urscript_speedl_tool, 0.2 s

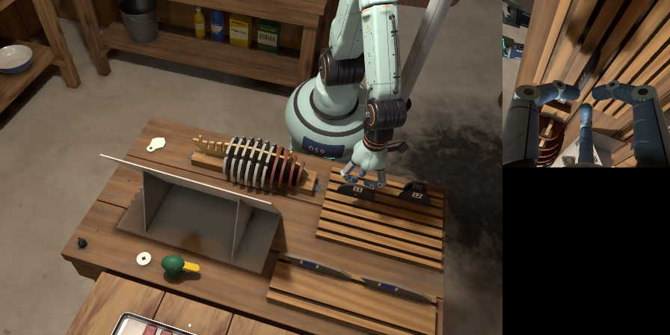R 320 921 713, 0 100 -1, -29 -1 -96, 20, tips 0 -18 133, 15 9 133, -16 9 133. Base. Camera 1882, 1 77 63, 100 -2 0

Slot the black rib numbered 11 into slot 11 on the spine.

speedl(in_tool([0.000, 0.000, 0.032, 0.00, 0.00, 0.00]), a=5)
rq_move(220)
set_thumb([0.000, 0.000, 0.000])
set_index([0.000, 0.000, 0.000])
set_middle([0.000, 0.000, 0.000])
set_base([0.000, 0.000, 0.00])
